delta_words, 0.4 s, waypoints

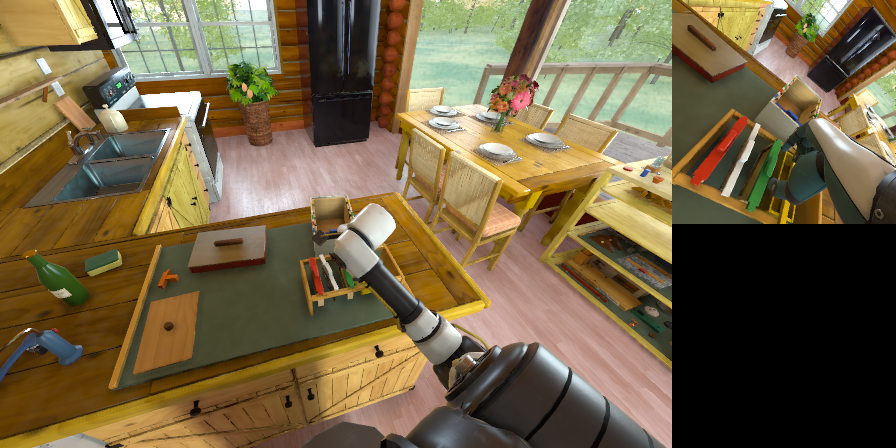R 31 531 483, 0 100 0, -24 0 97, 29, tips 15 16 124, 15 78 125, 6 44 74, -10 40 66, -22 39 59. Base. Head -36 40. Camera 1518, 0 65 76, 100 0 0

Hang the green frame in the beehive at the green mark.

R left 1 down 22 away 2 cw 1 open 1t500500500i500500500m500500500r500500500l500500500 B500500500 E500500
